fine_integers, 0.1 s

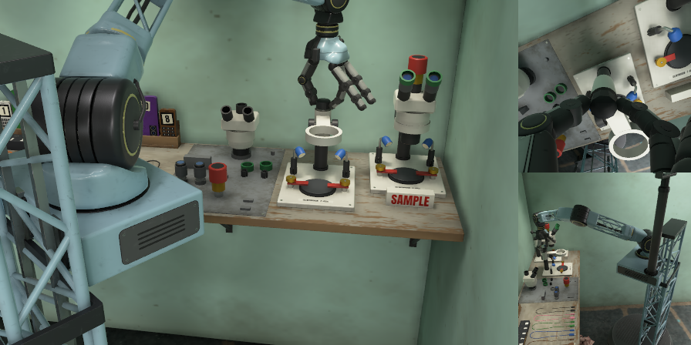R 870 232 220, 0 0 -100, 23 -97 0, 35, tips 0 -32 176, 30 124 157, 0 26 178, -30 124 158. Base. Camera -305 -753 717, 62 66 -43, 73 -69 -1
87036,23198,22020,31157,3645,-21,3521,0,-3233,17565,3034,12416,15749,0,2618,17847,-3034,12400,15759,0,0,0

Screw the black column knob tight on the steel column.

86954,23259,21938,31261,-2626,-36,1772,0,-1480,16975,3034,11594,16420,0,39,16763,-3034,11615,16389,20,2,3
